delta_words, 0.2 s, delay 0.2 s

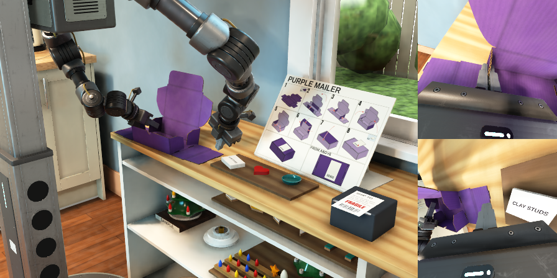R 28 579 1534, -19 82 53, 60 53 -60, 0. L -217 595 1813, 58 58 58, 71 0 -71, 2. Base. Camera 634, 0 34 94, 100 1 0

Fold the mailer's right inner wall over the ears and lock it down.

R left 7 down 35 away 1 tipnear 1 tipleft 1 open 1 L down 8 away 4 tipnear 3 tipright 3 close 2 B500500500
